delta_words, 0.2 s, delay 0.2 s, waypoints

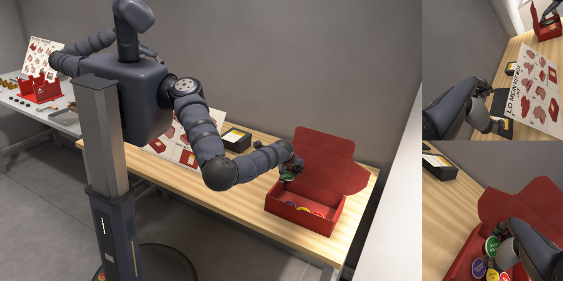R 305 756 1056, 6 99 8, 55 -10 83, 41, tips 15 16 124, 21 69 125, 4 74 125, -12 68 122, -28 68 109. L -273 519 1556, 10 100 2, -98 10 -16, 66, tips 15 -6 124, 21 -87 125, 4 -87 125, -12 -88 122, -28 -90 109. Base. Camera 1696, 1 50 87, 100 -2 0

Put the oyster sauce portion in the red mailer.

R right 23 down 79 away 24 cw 1 close 15t501514498i499489497m500499500r500498499l500500500 L right 0 close 1t500499500i500500500m500500500r500500500 B500500500
